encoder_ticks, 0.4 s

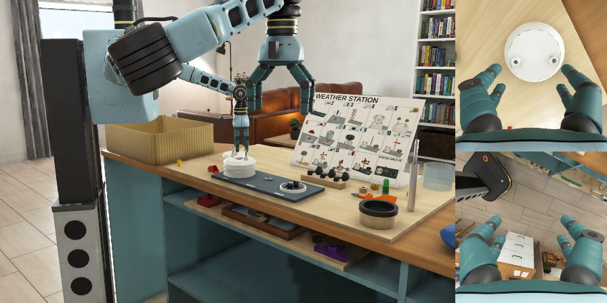R joints 77 85 -52 115 -80 114 -114, 372 -384 1189, -1 0 -100, 83 -57 -1, 91, tips 18 -53 131, 19 53 131, -19 54 131, -19 -54 131. L joints 71 76 -93 86 -93 69 94, 445 470 914, 0 0 -100, 11 99 0, 91, tips 18 54 131, 19 -53 131, -19 -53 131, -19 53 131. Torso joints 790. Base. Camera 153 -1169 1292, 14 96 -23, 99 -15 -2
2929,3011,1454,3353,1141,3339,753,91,18,-53,131,19,53,131,-19,54,131,-19,-54,131,2861,2908,991,3021,990,2830,3122,91,18,54,131,19,-53,131,-19,-53,131,-19,53,131,790,0,0,2048

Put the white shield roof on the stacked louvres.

2929,3011,1454,3352,1141,3339,753,91,18,-53,131,19,54,131,-19,54,131,-19,-53,131,2838,2907,983,3012,985,2796,3152,91,18,54,131,19,-53,131,-19,-54,131,-19,54,131,790,0,0,2048
